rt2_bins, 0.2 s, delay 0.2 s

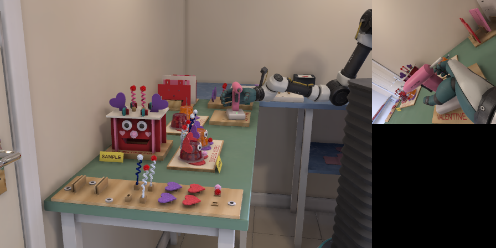R 595 -205 102, 49 87 -7, 87 -49 3, 76, tips 15 1 125, 21 92 125, 4 93 125, -12 93 122, -27 90 109. Base. Camera 1026 1367 434, -14 -95 -27, -99 14 0

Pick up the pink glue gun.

0 130 131 128 128 128 128 51 128 128 128 128 128 128 128 128 128 128 128 128 128 128 128 128 128 128
